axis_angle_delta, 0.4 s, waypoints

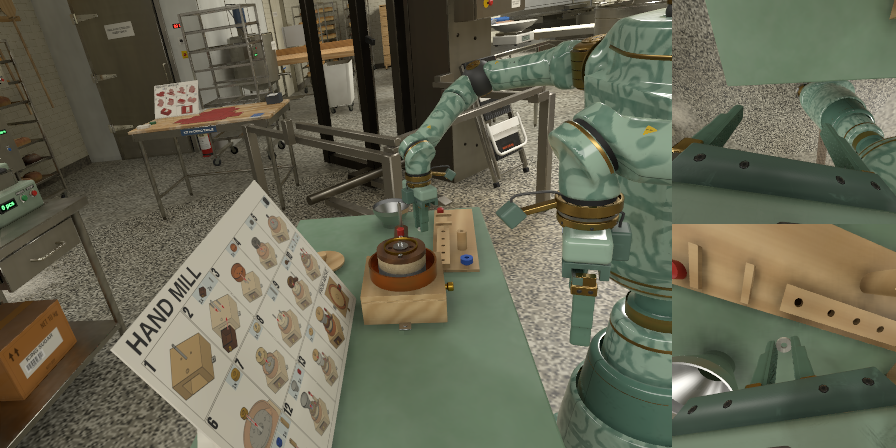R 447 -324 41, 1 0 -100, -33 94 0, 20. L 334 331 219, 0 0 -100, -39 -92 0, 108. Base. Camera 582 825 598, 8 -91 -41, -99 -2 -14

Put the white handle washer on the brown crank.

right position: 3.3 9.1 11.3; rotation: 0.00 0.02 1.00 9.6; gripper: 1.4
left position: 0.0 0.0 0.0
base: 0.0 0.0 0.0
